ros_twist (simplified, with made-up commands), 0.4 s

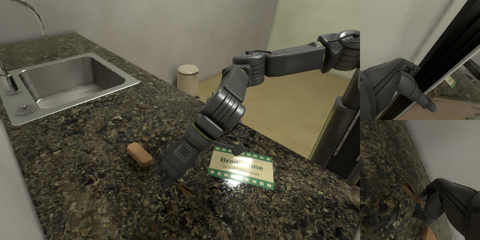R 594 -600 957, -6 -35 -93, 95 -30 6, 3, tips 14 27 91, 15 48 92, 6 37 56, -8 35 51, -18 34 46. L 445 37 1040, -32 -90 -31, -95 30 11, 81, tips 13 10 103, 18 -89 104, 3 -89 105, -11 -90 102, -24 -88 86. Camera 873 -465 1361, -75 -30 -60, -38 93 0

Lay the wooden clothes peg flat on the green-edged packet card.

right_twist: {linear: {x: -0.153, y: 0.128, z: 0.011}, angular: {x: -0.01, y: 0.01, z: 0.44}}
right_gripper: {position: 0.000}
right_thumb: {thumb_x: 0.000, thumb_y: 0.000, thumb_z: 0.000}
right_index: {index_x: 0.000, index_y: 0.000, index_z: 0.000}
right_middle: {middle_x: 0.000, middle_y: 0.000, middle_z: 0.000}
right_ring: {ring_x: 0.000, ring_y: 0.000, ring_z: 0.000}
right_little: {little_x: 0.000, little_y: 0.000, little_z: 0.000}
left_twist: {linear: {x: 0.000, y: 0.000, z: 0.000}, angular: {x: 0.00, y: 0.00, z: 0.00}}
left_gripper: {position: 0.081}
left_thumb: {thumb_x: 0.000, thumb_y: 0.000, thumb_z: 0.000}
left_index: {index_x: 0.000, index_y: 0.000, index_z: 0.000}
left_middle: {middle_x: 0.000, middle_y: 0.000, middle_z: 0.000}
left_ring: {ring_x: 0.000, ring_y: 0.000, ring_z: 0.000}
left_little: {little_x: 0.000, little_y: 0.000, little_z: 0.000}
